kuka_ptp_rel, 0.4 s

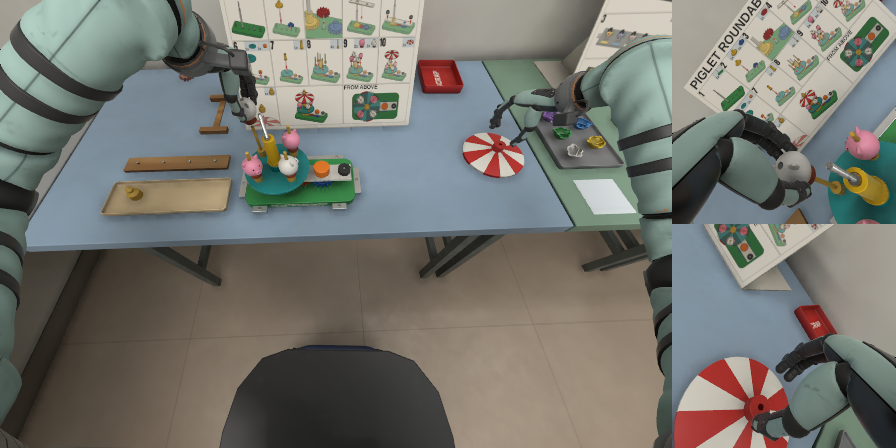R joints 52 56 -7 85 91 -93 21, 640 -360 68, 0 0 -100, 93 38 0, 47, tips 13 10 105, 20 69 105, 5 69 106. L joints 79 56 -35 113 98 -121 97, 575 161 174, 0 0 -100, -100 6 0, 28, tips 13 -18 104, 21 -58 105, 6 -59 105. Torso joints 134. Base. Head 1 46. Camera 214 1 439, 46 1 -89, 2 -100 -1

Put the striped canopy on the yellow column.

R: GRIP(46.3)
L: PTP_REL {A1 0.16, A2 -0.46, A3 -1.58, A4 0.01, A5 -0.85, A6 -0.93, A7 -0.02}
L: GRIP(13.2)
